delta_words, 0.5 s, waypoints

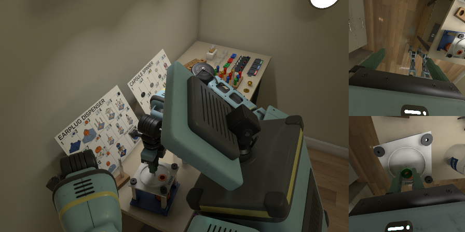R -73 864 749, 1 100 0, 33 0 94, 27. L -199 692 416, 0 100 1, 42 -1 91, 110. Base. Camera 1048, 0 63 78, 100 -1 0

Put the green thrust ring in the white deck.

R right 1 down 16 away 1 tipleft 1 close 9 L right 0 B500500500
